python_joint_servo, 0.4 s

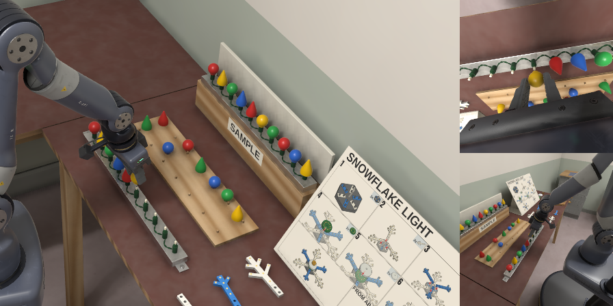R joints -22 20 115 -1 27 1, 412 142 893, 28 11 -95, -37 93 0, 28. Torso joints 460. Camera 72 -1093 2113, 31 68 -66, 94 -32 11
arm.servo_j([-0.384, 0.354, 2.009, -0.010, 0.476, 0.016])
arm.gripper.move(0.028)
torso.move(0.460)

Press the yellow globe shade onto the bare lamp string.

arm.servo_j([-0.380, 0.368, 2.011, -0.008, 0.460, 0.011])
arm.gripper.move(0.000)
